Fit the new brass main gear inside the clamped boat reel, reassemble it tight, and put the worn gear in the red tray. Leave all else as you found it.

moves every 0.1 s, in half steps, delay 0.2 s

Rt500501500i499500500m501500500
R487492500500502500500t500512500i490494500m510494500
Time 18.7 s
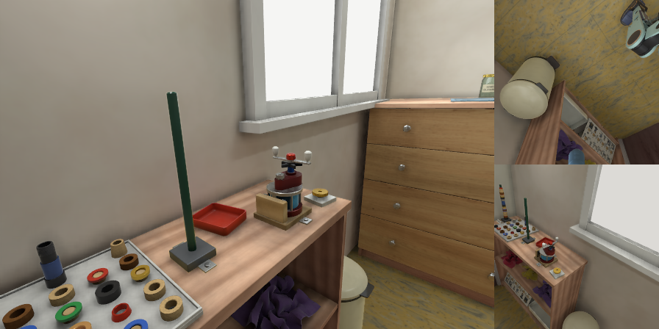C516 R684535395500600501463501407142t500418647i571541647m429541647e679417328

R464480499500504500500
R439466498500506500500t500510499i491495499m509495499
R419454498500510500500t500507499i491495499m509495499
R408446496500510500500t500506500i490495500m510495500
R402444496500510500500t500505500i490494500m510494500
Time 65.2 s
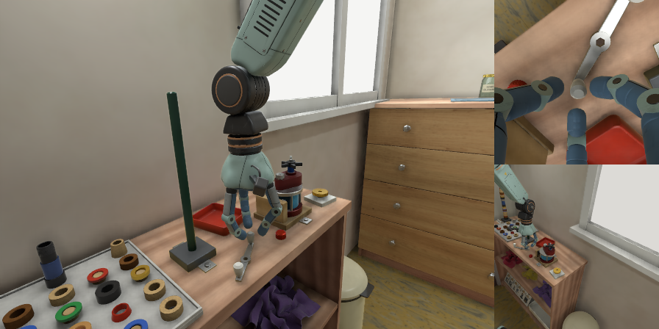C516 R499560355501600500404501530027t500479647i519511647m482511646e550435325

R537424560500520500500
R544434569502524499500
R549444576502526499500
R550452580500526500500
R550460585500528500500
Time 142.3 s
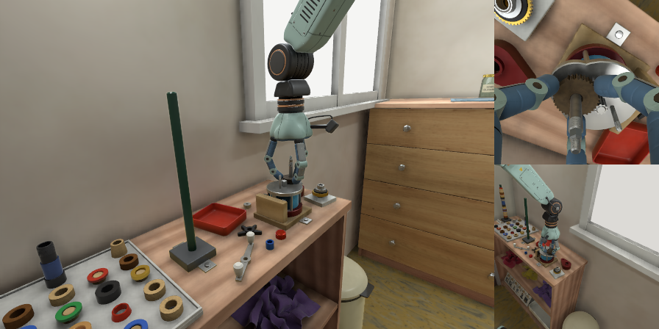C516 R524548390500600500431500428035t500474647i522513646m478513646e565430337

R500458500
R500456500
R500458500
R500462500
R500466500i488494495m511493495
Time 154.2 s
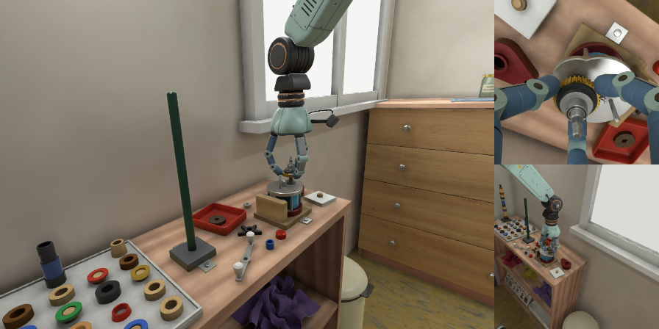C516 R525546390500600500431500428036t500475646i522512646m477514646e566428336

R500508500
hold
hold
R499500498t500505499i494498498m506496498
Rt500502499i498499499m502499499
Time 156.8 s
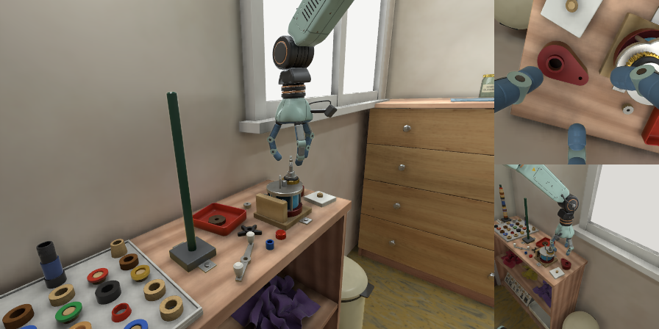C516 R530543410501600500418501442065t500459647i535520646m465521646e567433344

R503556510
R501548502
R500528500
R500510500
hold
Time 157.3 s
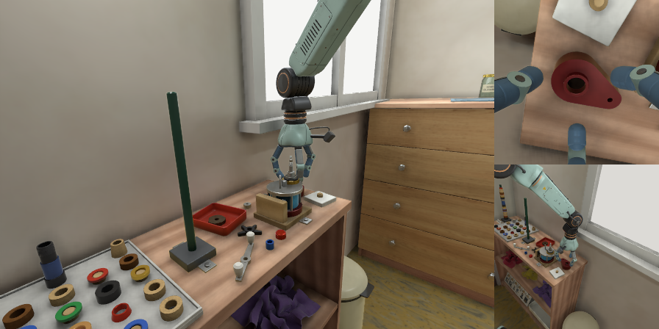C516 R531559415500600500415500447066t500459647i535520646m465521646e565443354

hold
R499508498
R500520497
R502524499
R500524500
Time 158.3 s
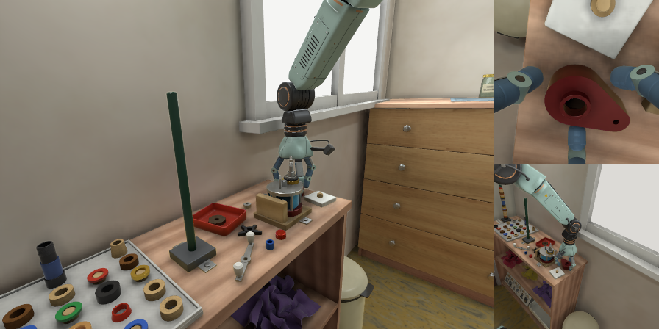C516 R532566415500600501415500448066t500459647i535520646m465521646e563447356

Rt500505500i496498500m504497500
hold
Rt500505500i496498500m504497500
Rt500505500i496498500m504498500
Rt500505500i496498500m504498500
Rt500505500i496498500m504498500
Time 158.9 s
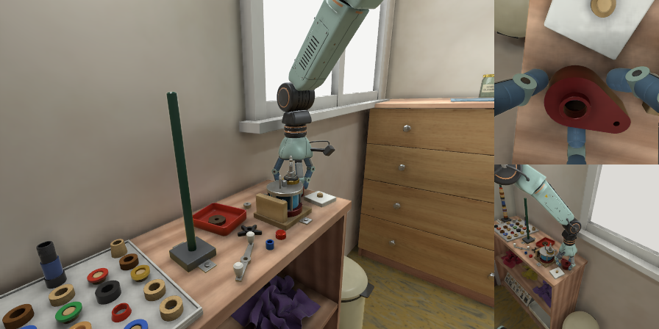C516 R532566415500600501415500448056t500465647i532518646m469518646e563447356

Rt500501500i496498500m501499500
Rt500503499i498498499m503498499
Rt500507498i493495498m508495498
Rt500511496i488493495m514492495
Rt500512496i486492495m515492495
hold
R500494500m514492495
R500484500
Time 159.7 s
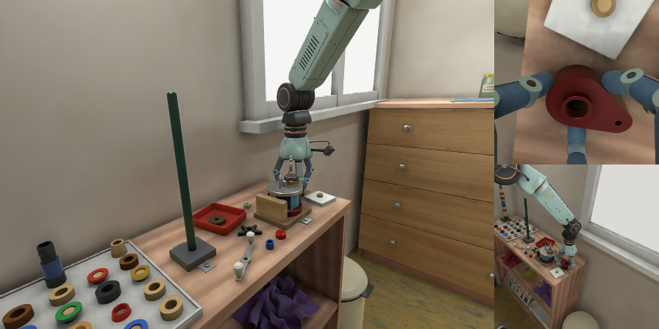C516 R532566415500600501415500448048t500470646i528516646m472516646e563447356

R499468498
R499450496500498500500
R497428490500496500500
R494412479499494498500
R491402467499490498500
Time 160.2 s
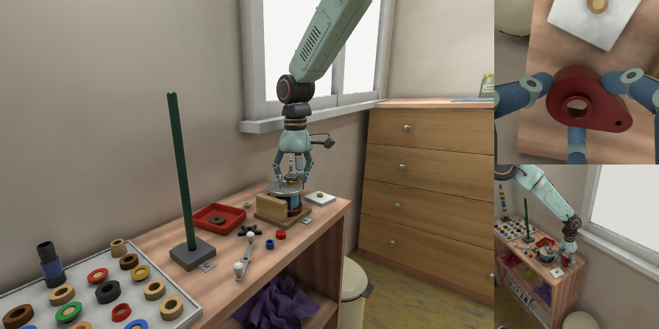C516 R531560414500600501415500448048t500470646i528516646m472517646e564443354

R487404455500486500500
R484410445500484500500
R481418434499480498500
R480438436499480498500
R481464442498482501500
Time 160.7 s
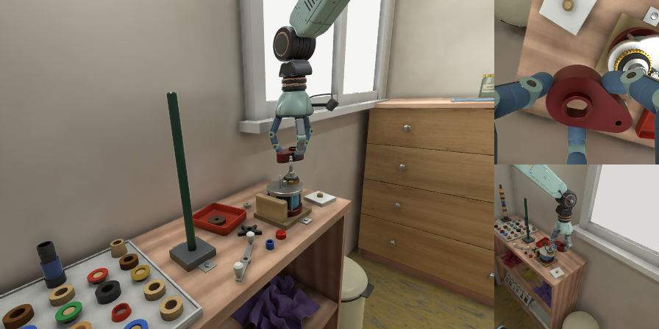C516 R529535404500600501421501439048t500470646i528516646m472517646e569429340

R487494455498486501500
R494518475
R497524490499496498500
hold
hold
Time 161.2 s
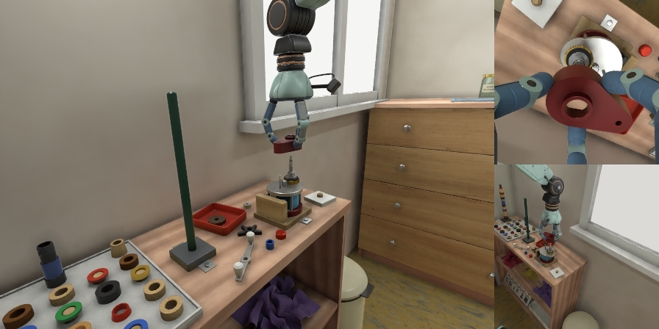C516 R525528391500600501430501428048t500470646i528516646m472517646e571422330

hold
R500500500
R500502500t500510497i486494496
R500506500500502500500
R501514502
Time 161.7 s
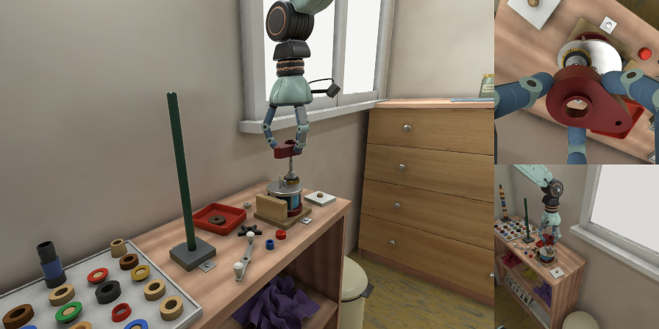C516 R524530390500600501431501428048t500470646i528516646m472517646e570423331

R501528502500502500500
R500538500
R500542500
R500540500
R500538500
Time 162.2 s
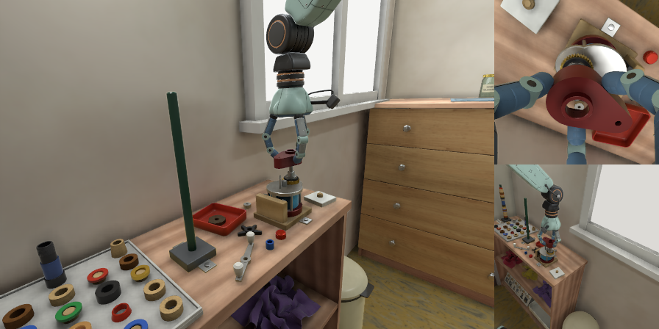C516 R525536390500600501430501429048t500470646i528517646m472516646e569425333

R500532500
R500522500
R500518500
R500514500
R500514500
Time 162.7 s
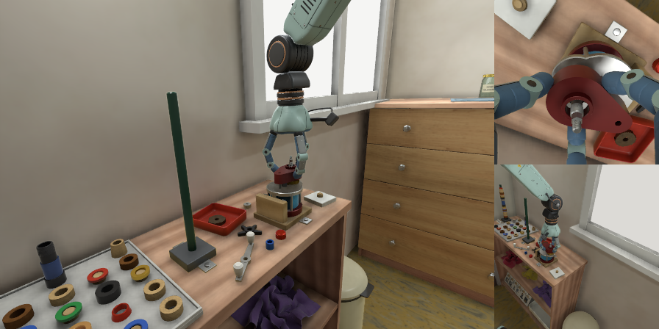C516 R525545390500600500430501429048t500470646i528517646m472516646e566428336

R500516500
R500512500
hold
hold
Rt500508498i490495497m511494497
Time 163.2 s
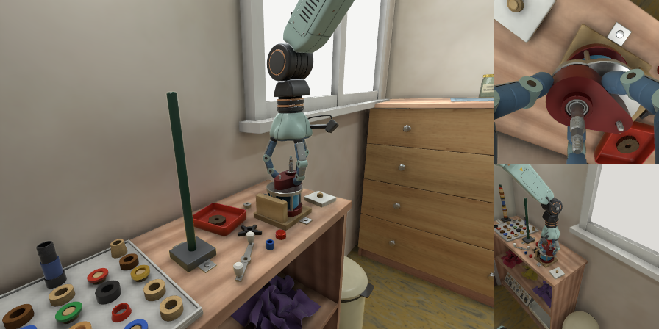C516 R525548391500600501430501429048t500470646i528517646m472516646e565430337

Rt500503499i496498499m504498499
Rt500499500i501501500m499501500
Rt500497500i503502500m497502500
Rt500495500i504503500m496502500
Rt500493500i505503500m495503500
Rt500495500i503501500m497501500
Rm499501500
R500498500
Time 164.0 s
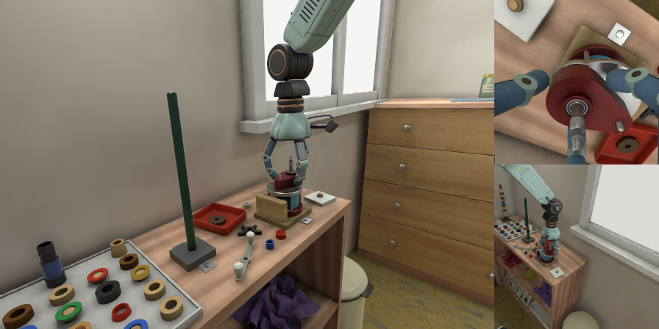C516 R525548391500600501430501429058t500464647i532519646m467519647e565430337

R500480500
R500460500
R500446500
R500442500
R498448501500506500500
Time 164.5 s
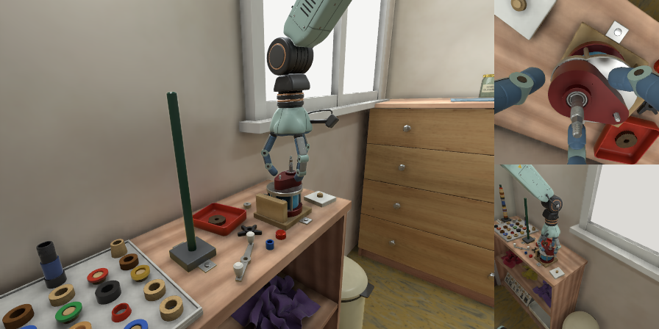C516 R525544390500600501430501429062t500461647i533519646m466520647e566428336

R494454502500516500500
R482468503500542500500
R472482506500566500500t500506500i495497500m505497500
R466496508500580500500t500512500i490494500m510494500
R463502507500586500500t500512500i490494500m510494500
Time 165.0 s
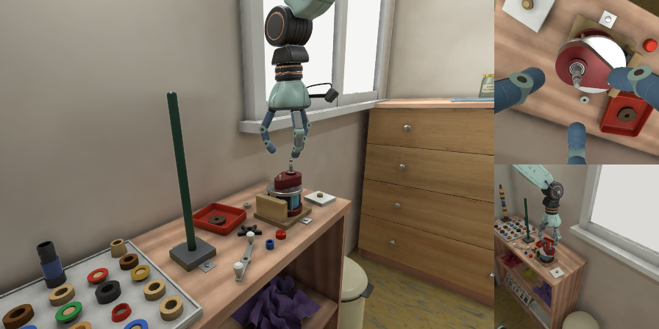C516 R523531391500600501420501440062t500461647i533519646m466520647e569424332

R463510507500586500500t500512500i490494500m510494500
R463516507500588500500t500502499i497498499m503498499
R464520509500588500500t500506498i492496497m508495497
R464522509500586500500t500501500i498499500m502499500
R466526508500586500500t500505499i495497498m506497498
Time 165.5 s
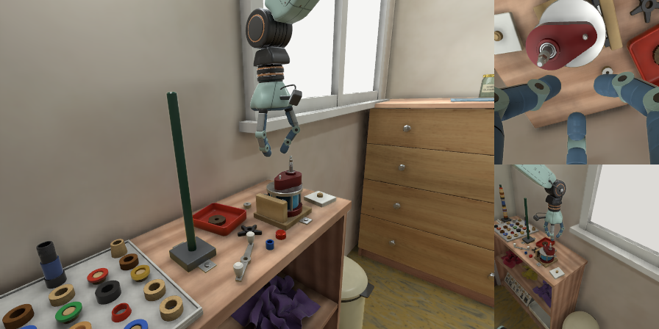C516 R513532393501600500401501515034t500476646i522512646m478513647e564429335

R465530506501586502500t500507498i492495497m508495497
R465534506501588502500t500500501i500500501m500500501
R465540506500586500500t500502500i497499500m502498500
R466552508502584499500t500496502i504502503m496502503
R469562508502578499500
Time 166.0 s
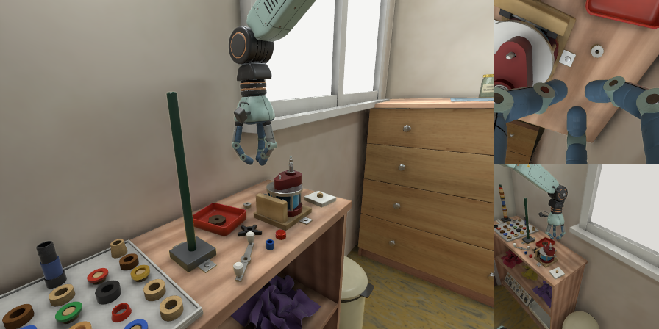C516 R504540395501600500442501582018t500482645i514508644m486508644e557437340

R479566506501554502500
R488570501501530502500
R496564501i501501500m499501500
R498552501
R500528500
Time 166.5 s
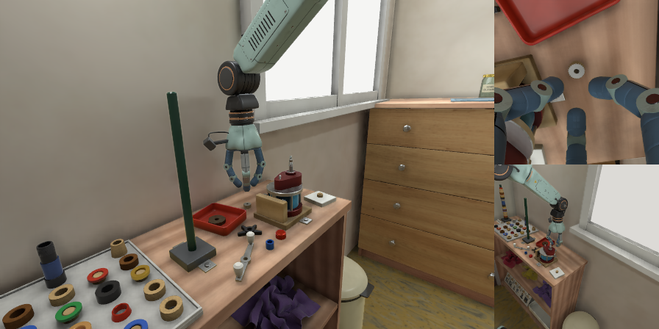C516 R497556396501600499497501600026t500479647i518510647m482510647e550449345

hold
hold
hold
R503510500
R503518500
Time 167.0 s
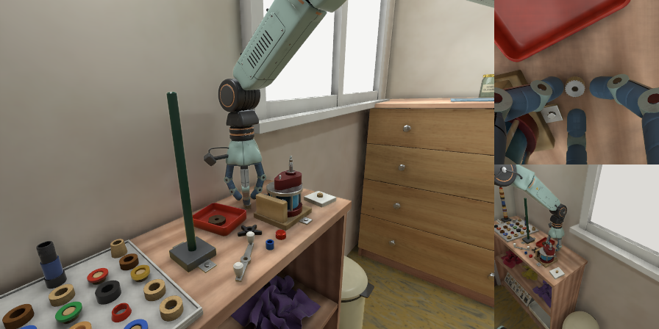C516 R497563396501600500497500600027t500478647i519511647m481511647e548452346

R502522499
R500518500t500505500i496497500m504497500
R500510500
R500504500t500505500i496497500m504497500
Rt500505500i495498500m505498500
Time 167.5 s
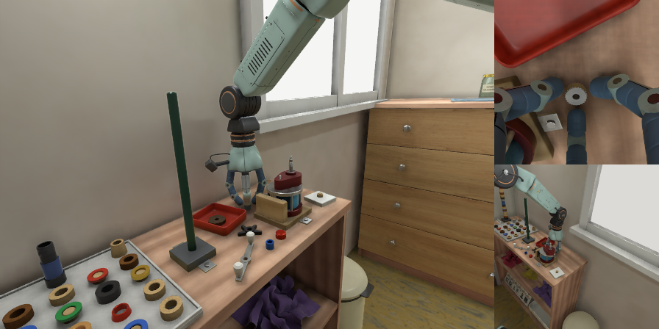C516 R497567396501600500497500600026t500479647i518511647m482510647e547454347

R500500500t500505500i495498500m505498500
Rt500501499i498499499m502499499
Rt500505497i493496496m508495496
Rt500510494i487492491m514492491
Rt500513494i484491490m517491490
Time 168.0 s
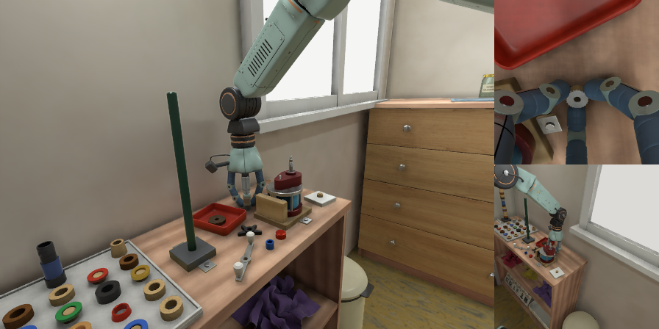C516 R497568396501600500497500600016t500485647i514508648m486508648e547454347

Rt500512494
R500498500
R500490500
R500480500
R503464498500496500500
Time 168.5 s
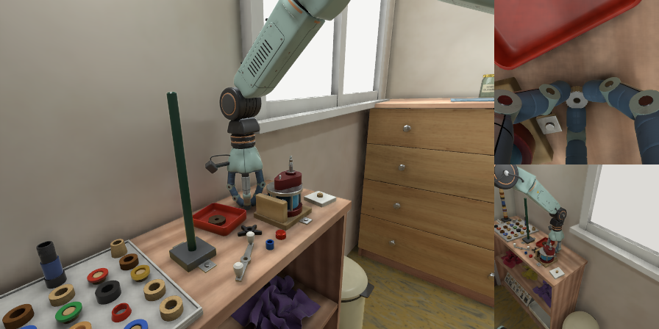C516 R497568396501600500497500600014t500486646i513507646m487507646e547454347

R506450495500488500500
R518434487500468500500
R530422480500448500500
R540424473500432500500
R545434469499420498500
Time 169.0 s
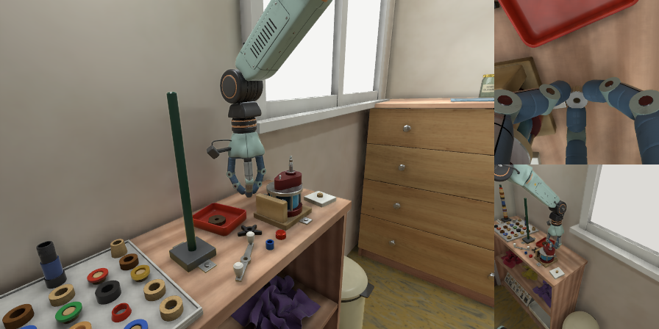C516 R499557395500600500485500599013t500486646i513507646m487507646e551446344

R546448468499418498500
R546458468497418500500
R545472469497422500500
R538486474499432498500
R526502481499452498500
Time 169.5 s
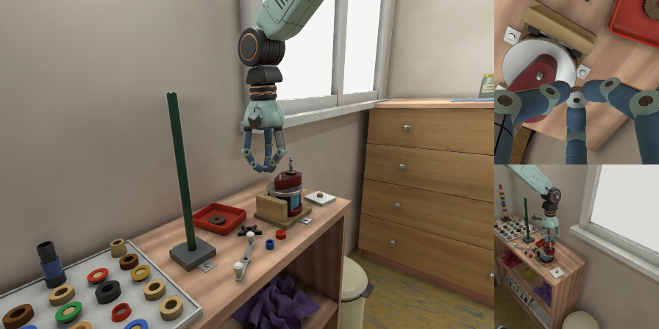C516 R511540387500600500424500565013t500486646i513507646m487507646e561430334

R514512489500474500500
R505510496500490500500i485492492m516490490
hold
hold
R500504500
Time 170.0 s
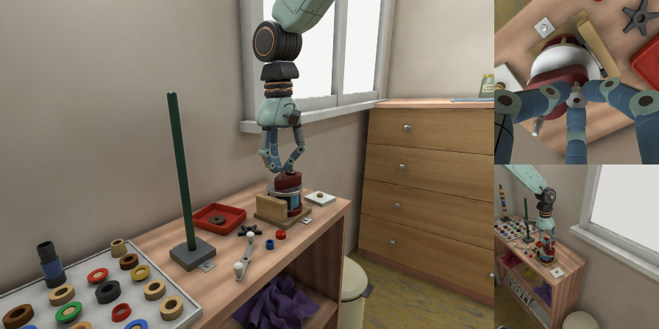C516 R517540383500600500405500532013t500486646i513507646m487507646e565426331

R500508500
R500510500
R500512500
R500512500
R500512500
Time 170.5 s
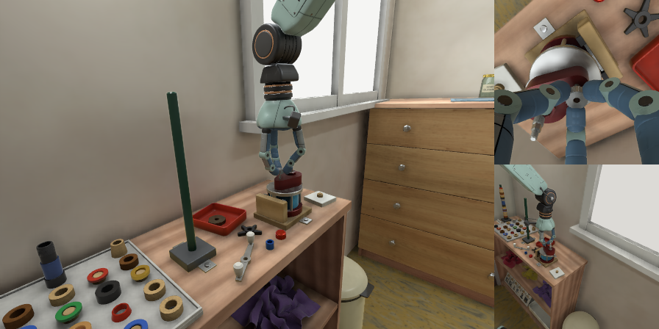C516 R517541383500600500405500532013t500486646i513507646m487507646e564427332

hold
R500502500500502500500
R500502500500516500500
R500502500500530500500
R500500500500536500500
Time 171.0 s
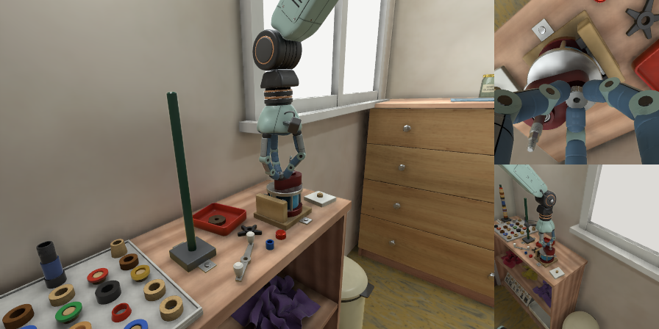C516 R517544383500600500406500533013t500486646i513507646m487507646e564428332

R500500500500538500500
R500500500500540500500
R500500500500536500500
R500500500500522500500
hold
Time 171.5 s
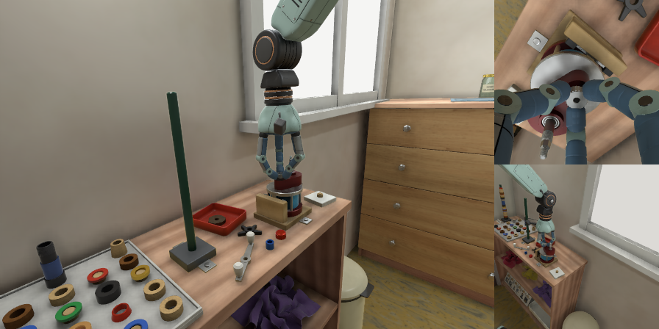C516 R517544383500600500421500562013t500486646i513507646m487507646e564428332

hold
Rt500509496i489494494m512493493
Rt500503499i496498498m504498498
Rt500499500i501501500m499500500
Rt500497500i503502500m497501500
R500502500t500495500i504502500m496502500
hold
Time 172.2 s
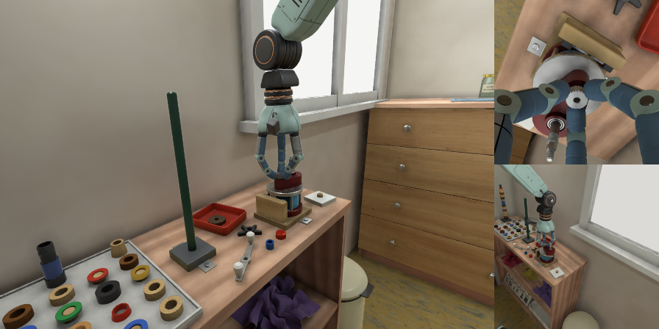C516 R517543383500600500428500569017t500484647i514508646m486508647e564428332

hold
Ri501501500m498501500
R498500501t500499500i501501500m499501500
R488498511
R479496518t500499500m500501500
R473496507
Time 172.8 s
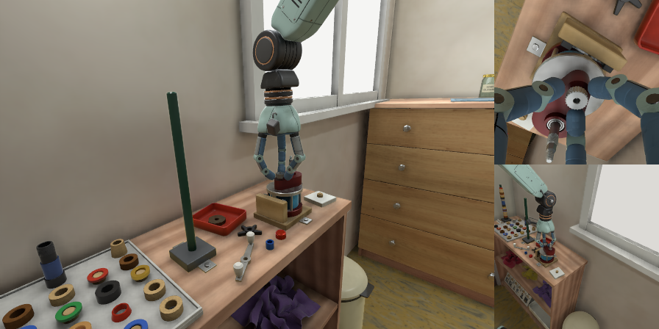C516 R517544383500600500428500569025t500480647i518510646m482510646e564428332

R468498497
R469500495t500508497
R474500502t500510497
R487500510t500508498
R500500513t500501500
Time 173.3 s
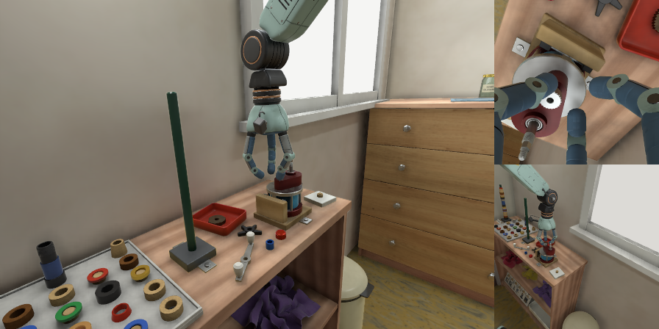C516 R510543383501600500428501569029t500475648i518510646m482511647e561430334

R512500516t500498501
R520500520t500497501
R530500520t500496501
R536502515t500493502
R532502506t500491503
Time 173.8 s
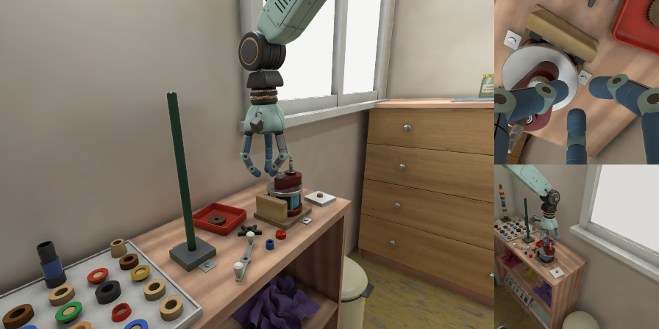C516 R510543387500600500428500569023t500484645i518510646m482511647e560432335

R523502498t500489504
R511500492t500492503
R502500486t500499500
R490500483t500503499
R480500480
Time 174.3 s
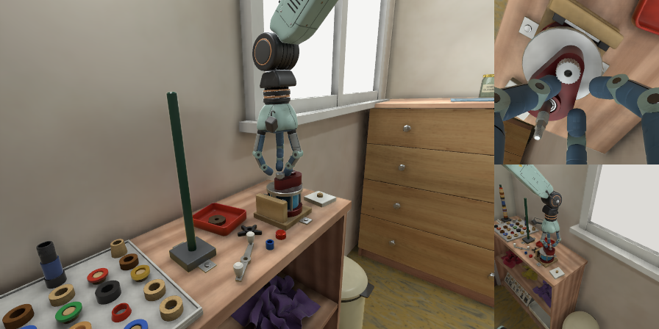C516 R517543389500600500428500569029t500475647i518510646m482511647e563430335

R471500481t500504499
R465500483t500507498
R467502492t500510497
R474502502t500511497
R487500510t500508498
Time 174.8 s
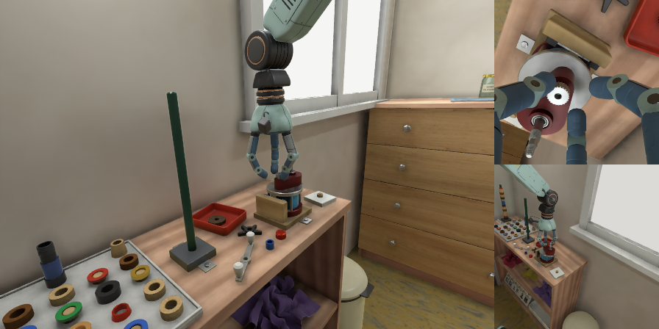C516 R512543384501600500428501569031t500472648i518510646m482511647e561430333

R500498513500500500500t500501500
R513500518t500497501
R520500520t500496501
R530500520
R535502517t500492502
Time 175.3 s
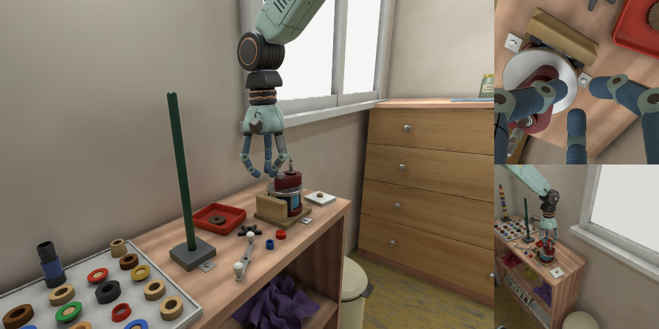C516 R510543386500600500428500569024t500483645i518510646m482511647e560432335

R532504506t500490503
R523502498t500489504
R511500492
R500500487t500501500
R488500481t500503499
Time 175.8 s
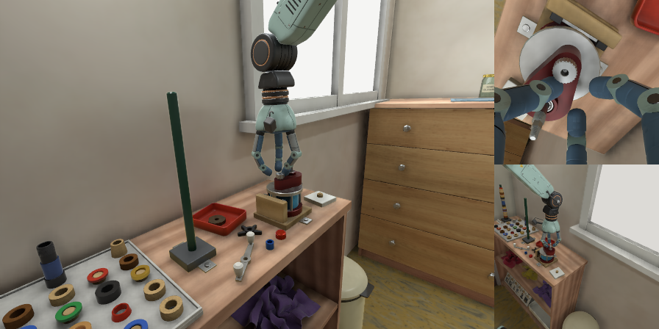C516 R517544389500600500428500569028t500477647i518510646m482511647e563430336

R480500480
R471500481t500504499
R465500483
R467500492t500510497
R474500502t500511497
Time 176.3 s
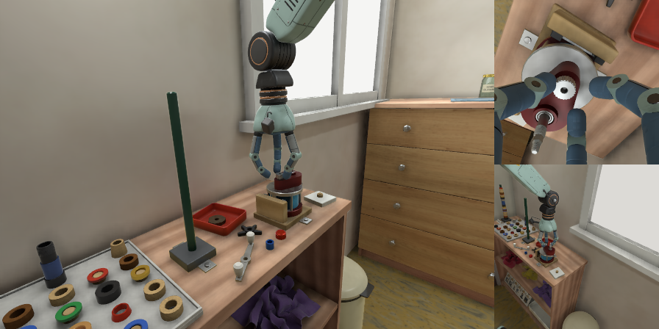C516 R514543385501600500427501569032t500471648i518510646m482511647e562430334

R489502508t500508497
R501500514t500501500
R512500519t500497501
R520500520
R529502519t500495502
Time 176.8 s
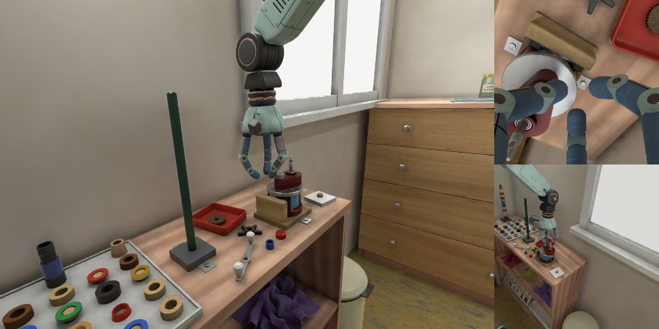C516 R509544385501600500428501569024t500483645i518510646m482511647e560432335

R535502514t500492503
R532502506t500490504
R524502499t500488504
R513500498t500491502
Rt500500499
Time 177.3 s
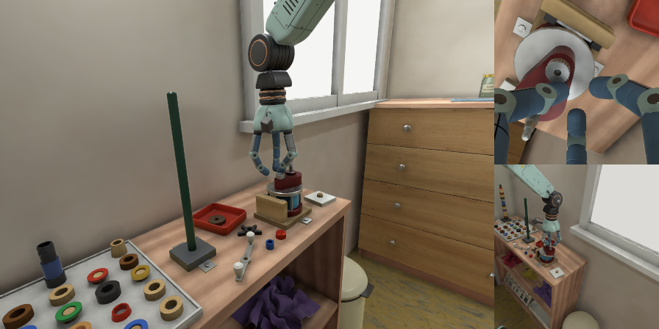C516 R516544390501600500428500569025t500482646i518510646m482511647e562431336

Rt500504499
hold
hold
R498500494
R495500486
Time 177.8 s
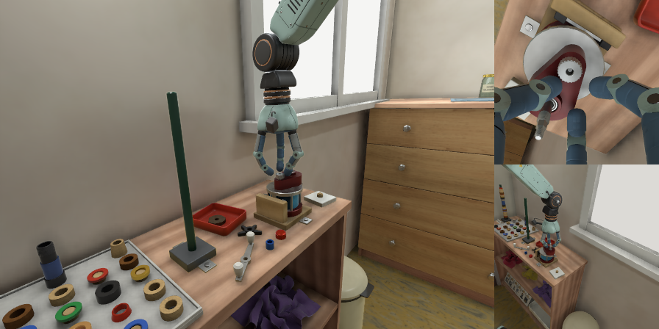C516 R517544389501600500428500569027t500478647i518510646m482511647e563430336

R488500481
R480500480
R470500480
R462500483t500506498
R467502492t500509497
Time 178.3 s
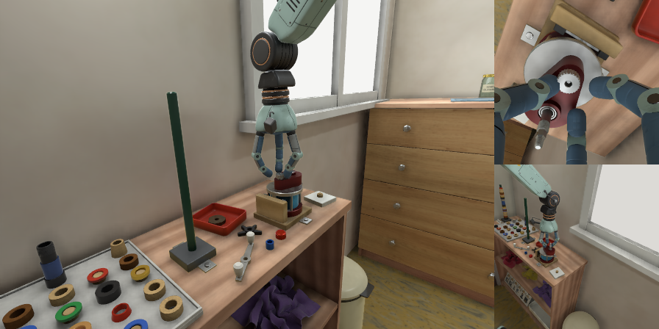C516 R516543386501600500427501569030t500474648i518510646m482511647e562430334

R476500501t500510497
R490500510t500506498
R499500516t500500501
R512500519t500498501
R520500520t500497501
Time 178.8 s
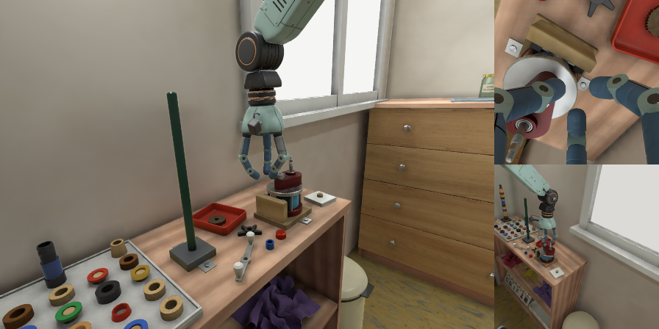C516 R509543384501600500428501569025t500481646i518510646m482511647e559432334

R530500517
R535500514t500493502
R532502506t500490503
R526502498t500488504
R513500490t500491503
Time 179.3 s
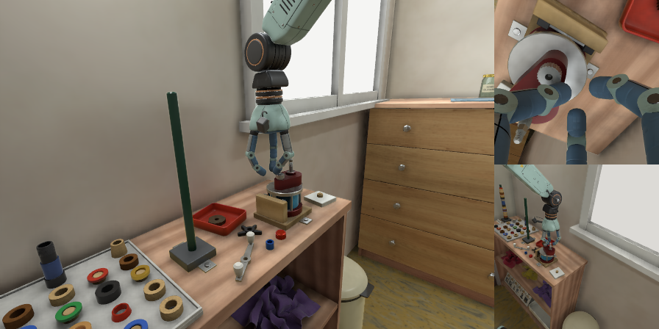C516 R514543389500600500428500569022t500486644i518510646m482511647e561431336

R500500487t500500501
R488500484t500503499
R480500480t500504499
R472500479
R464500482t500507498
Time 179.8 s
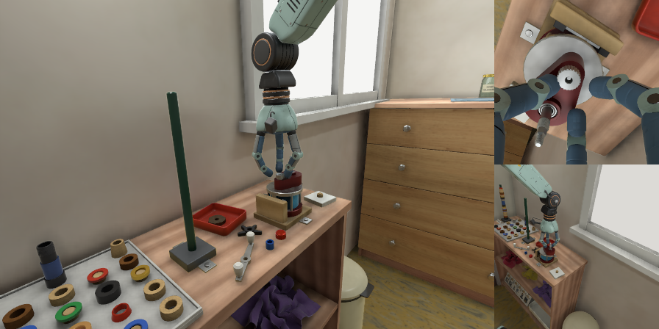C516 R516544387501600500427500569029t500475648i518510646m482511647e563430335

R467500492t500510497
R475500503t500510497
R490500510t500506498
R500500513t500499500
R510500517t500497501
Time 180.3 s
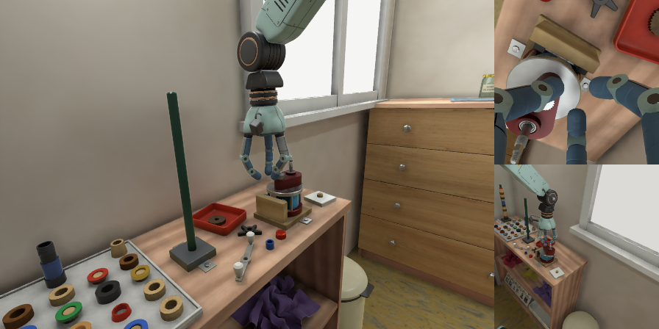C516 R509544384501600500428501569026t500480646i518510646m482511647e560431334

R520500520
R531500522t500497501
R542500523
R538500511t500491503
R526502498t500489504
